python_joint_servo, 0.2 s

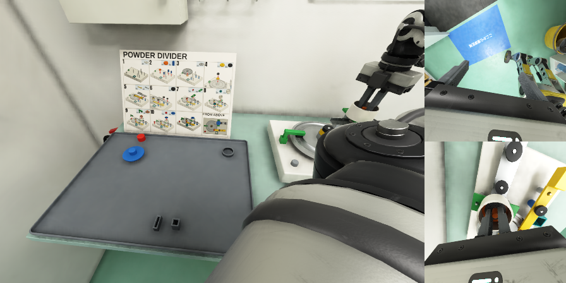R joints 73 127 -77 75 -80 92 -119, 59 -708 154, 0 0 -100, -93 37 0, 13. L joints 72 117 -53 127 -71 102 -165, 215 440 197, 0 0 -100, 0 -100 0, 110. Torso joints 440. Base. Head -47 42. Camera 97 -61 420, 51 -55 -67, -73 -68 0
right.servo_j([1.266, 2.221, -1.335, 1.303, -1.395, 1.611, -2.083])
right.gripper.move(0.013)
left.servo_j([1.263, 2.038, -0.924, 2.224, -1.233, 1.774, -2.876])
left.gripper.move(0.110)
torso.move(0.440)
base.move(0.000, 0.000, 0.000)
head.move(-0.823, 0.732)

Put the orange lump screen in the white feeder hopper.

right.servo_j([1.270, 2.220, -1.346, 1.304, -1.395, 1.602, -2.083])
right.gripper.move(0.000)
left.servo_j([1.263, 2.038, -0.923, 2.225, -1.232, 1.774, -2.874])
